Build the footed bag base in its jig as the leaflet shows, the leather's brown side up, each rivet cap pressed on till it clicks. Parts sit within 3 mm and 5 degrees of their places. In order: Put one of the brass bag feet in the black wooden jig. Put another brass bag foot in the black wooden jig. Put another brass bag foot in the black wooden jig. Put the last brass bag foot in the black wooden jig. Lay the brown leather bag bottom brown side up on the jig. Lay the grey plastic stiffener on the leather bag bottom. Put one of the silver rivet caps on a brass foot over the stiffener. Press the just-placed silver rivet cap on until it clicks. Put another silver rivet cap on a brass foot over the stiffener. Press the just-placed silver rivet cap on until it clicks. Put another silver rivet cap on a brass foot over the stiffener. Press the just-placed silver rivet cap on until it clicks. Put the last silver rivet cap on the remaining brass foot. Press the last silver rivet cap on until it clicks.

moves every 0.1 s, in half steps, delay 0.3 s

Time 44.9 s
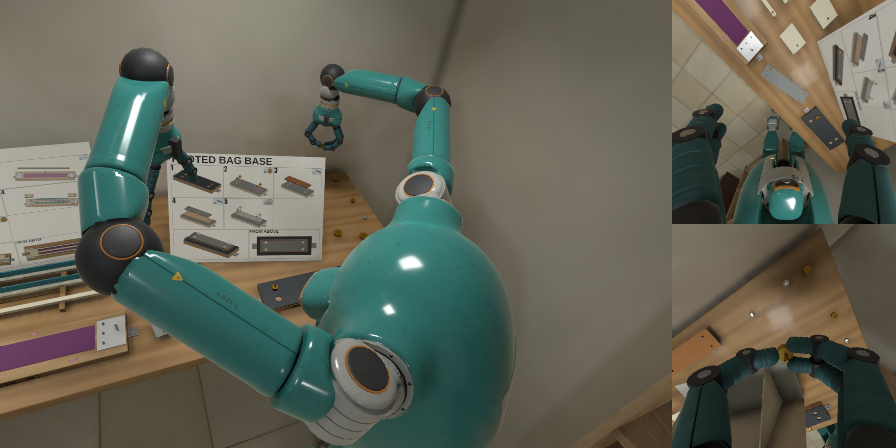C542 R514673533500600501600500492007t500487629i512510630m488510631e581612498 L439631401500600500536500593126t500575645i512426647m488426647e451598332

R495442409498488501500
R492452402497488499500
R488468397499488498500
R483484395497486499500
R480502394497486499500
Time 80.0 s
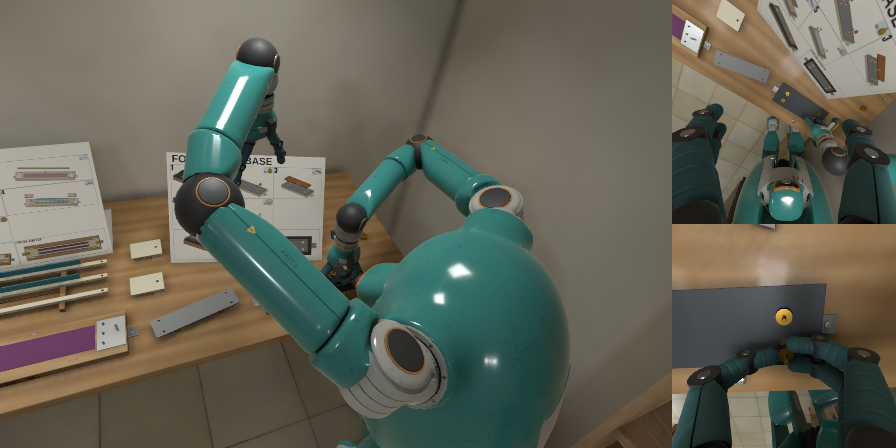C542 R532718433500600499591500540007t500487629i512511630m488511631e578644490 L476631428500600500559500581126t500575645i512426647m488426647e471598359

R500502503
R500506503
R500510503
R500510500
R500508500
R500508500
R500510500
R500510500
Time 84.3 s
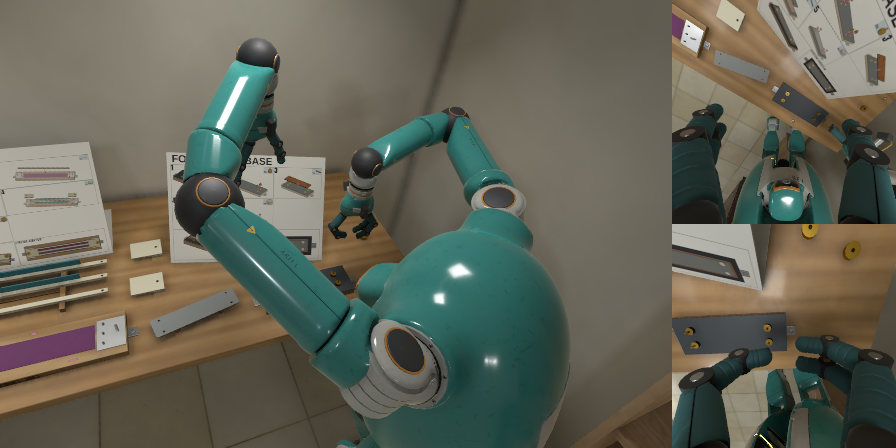C542 R536689448500600500592500540022t500480629i512519630m488519631e595624495 L476631428500600500559500581126t500575645i512426647m488426647e471598359

R498500501 B513505527
B521509545
B528512558
B530513562
B528512558
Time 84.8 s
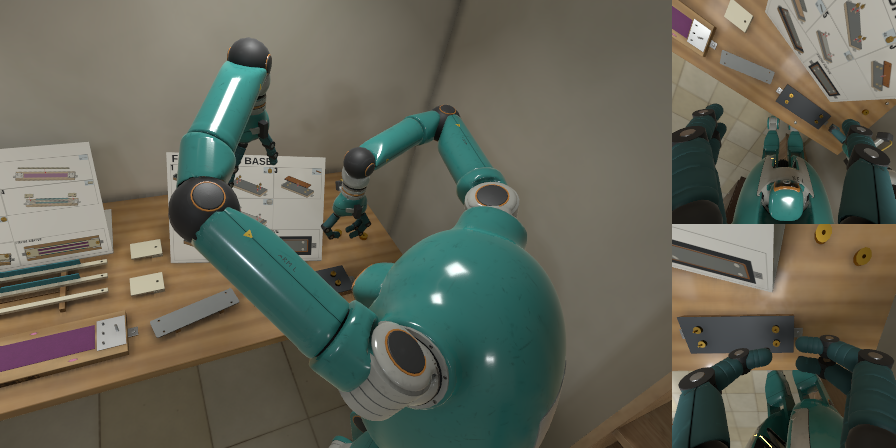C542 R529689447499600501590500545022t500480629i512519630m488519631e587624496 L471630424500600500555500584126t500575645i512426647m488426647e468598356

B523509547
B515506531
B507503515
B506501514
B514501527
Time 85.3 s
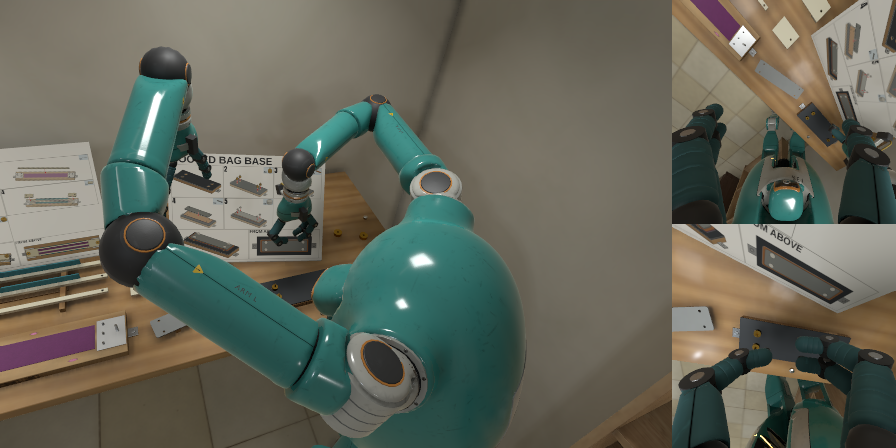C542 R496689438500600501579500562022t500480629i512519630m488519631e544624498 L443631404500600500537500593126t500575645i512426647m488426647e456598336

B524502546
B531504557
B534505562
B532505558
B524503546
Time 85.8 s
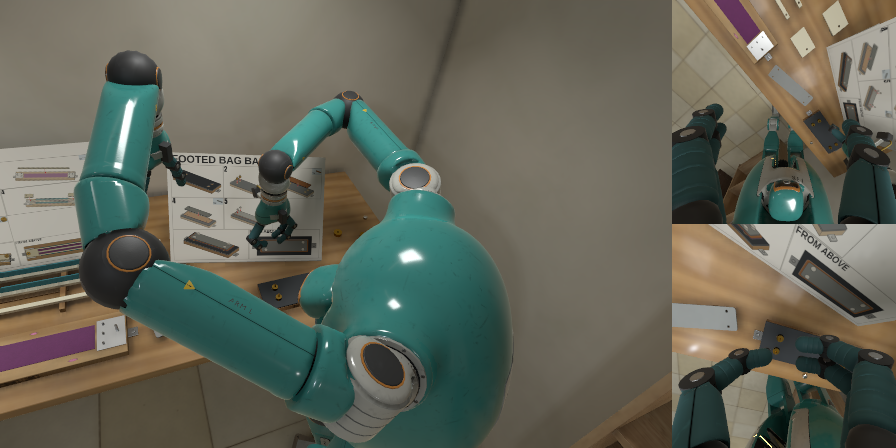C542 R478689431500600500570500572022t500480629i512519630m488519631e514624496 L430631391500600500524500597126t500575645i512426647m488426647e451598324

B514502527
hold
hold
hold
hold
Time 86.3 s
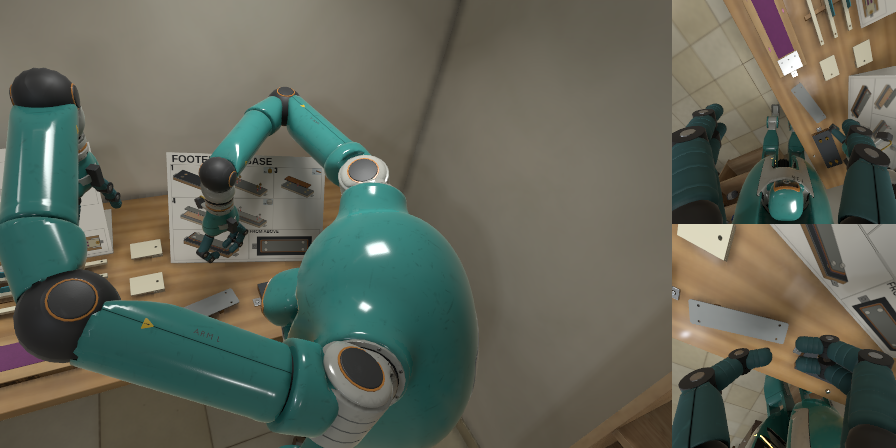C542 R458689421500600501559500581022t500480629i512519630m488519631e485624491 L416631374500600500510500599126t500575645i512426647m488426647e447598311

hold
hold
hold
hold
Rt500499501i500501501m500501501
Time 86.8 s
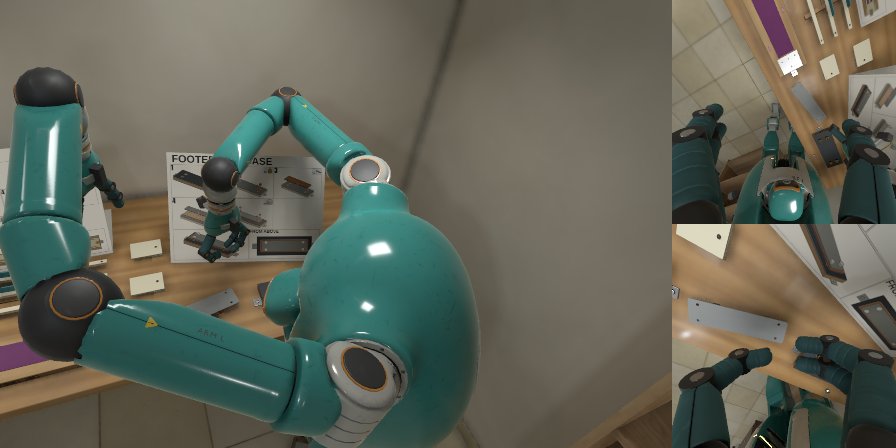C542 R459689422500600500559500580022t500480629i512519630m488519631e486624491 L417631375500600500511500599126t500575645i512426647m488426647e447598311

Rt500490510i500510509m500510509
Rt500474517i500529517m500529517
Rt500457515i500544515m500544515
Rt500461507i500539507m500539507
hold
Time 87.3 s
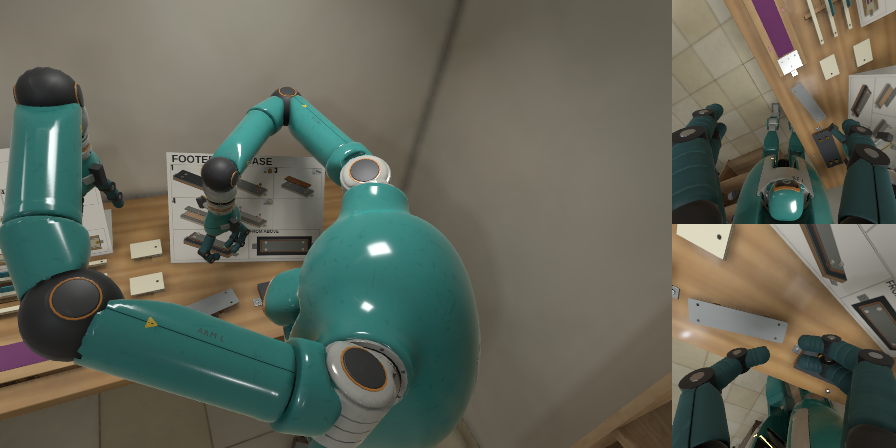C542 R459689422500600500559500580046t500468640i512531641m488531641e486624491 L417631375500600500511500599126t500575645i512426647m488426647e447598311

Rt500486498i500513498m500513498
Rt500493498m500506498
hold
R498496504500498500500t500506499i500494499m500494499
R495484513500494500500t500511500i500488500m500489500
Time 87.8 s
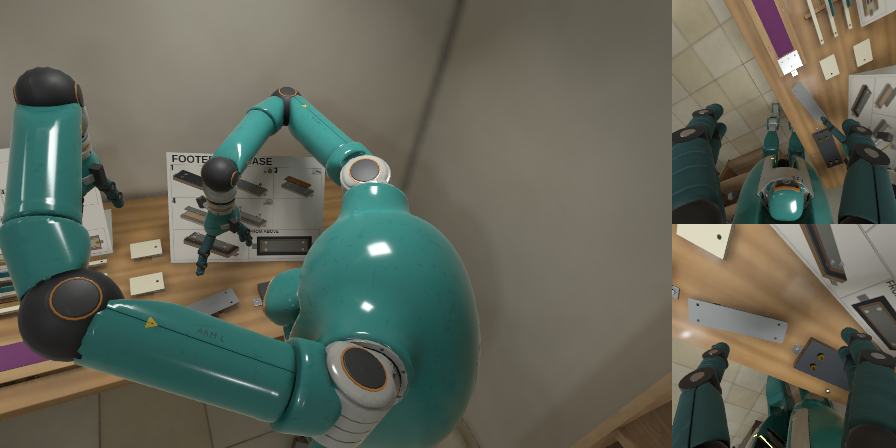C542 R459689422500600500559500580126t500427647i512572647m488572648e486624491 L417631375500600500511500599126t500575645i512426647m488426647e447598311

R491466525500490500500t500511500i500489500m500489500
R487444542500482500500t500509499i500490499m500489499
R482426555500476500500t500507499i500490499m500489499
R481418563500472500500t500506500i500489500m500489500
R480418565500472500500t500506500i500495500m500494500
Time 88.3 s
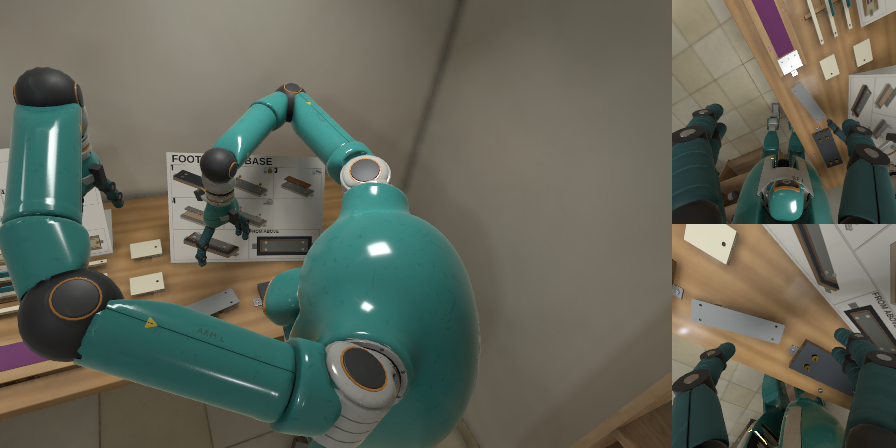C542 R457682427500600500553500585105t500438646i512560647m488559647e491620494 L417631375500600500511500599126t500575645i512426647m488426647e447598311

R478418567500472500500t500507500i500495500m500495500
R479424573500470500500t500508500i500495500
R477432579502468500500t500499500i500497500m500496500
R476440587502468500500t500498500m500499500
R475450594502468500500t500503500i500499500
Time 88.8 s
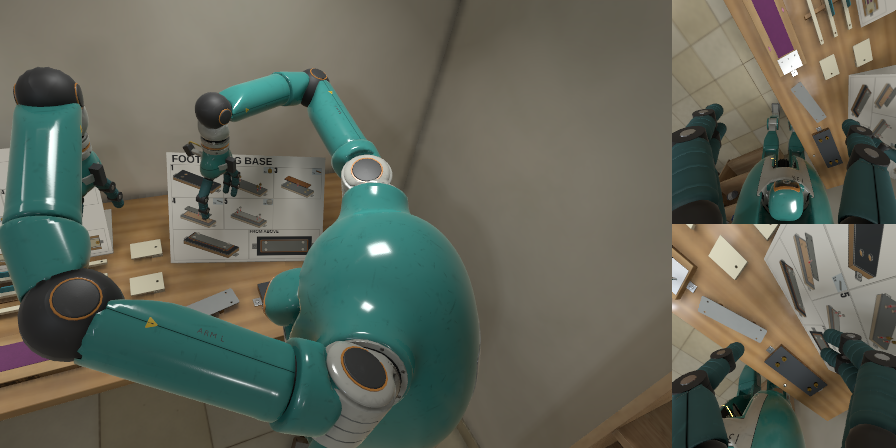C542 R452662443499600500532501595085t500447646i512550647m488549646e501613498 L417631375500600500511500599126t500575645i512426647m488426647e447598311

R478464597502470500500t500503500i500497500m500498500e527490507
R476474602502470500500i500499500m500500501e521494506
R476482604502470500500t500502500i500498500m500498500e515498504
R476496604502470500500i500501500m500501500e506504503
R477496606502470502500
